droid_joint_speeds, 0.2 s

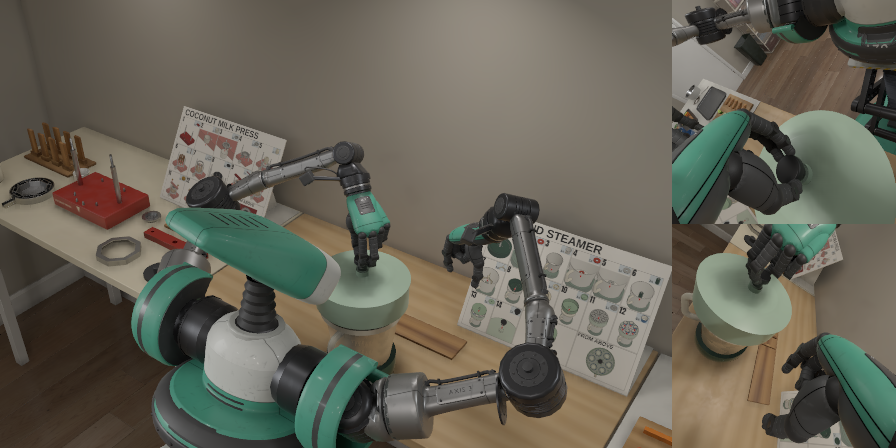R joints 138 61 -98 97 131 -81 -34, 476 -193 313, 0 -1 -100, 27 96 -1, 35, tips 15 12 125, 15 81 126, 6 44 74, -10 40 66, -21 39 60. L joints 118 32 -75 90 135 -91 -53, 418 14 302, 1 0 -100, 53 85 0, 27, tips 15 -23 124, 24 -64 125, 6 -66 125, -10 -42 56, -22 -41 51. Torso joints 177. Base. Camera -665 -751 1234, 67 51 -54, 60 -80 -2

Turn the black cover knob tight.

[-0.02, 0.00, 0.02, 0.01, -0.01, 0.01, 0.01, 0.64, 0.000, 0.000, 0.000, 0.000, 0.000, 0.000, 0.000, 0.000, 0.000, 0.000, 0.000, 0.000, 0.000, 0.000, 0.000, -0.02, -0.67, -0.03, -0.76, 0.25, -1.12, -1.63, 0.87, 0.000, 0.000, 0.000, 0.000, 0.000, 0.000, 0.000, -0.005, 0.005, 0.000, 0.000, 0.000, -0.002, -0.005, 0.000, 0.005, 0.000, 0.000, 0.00]
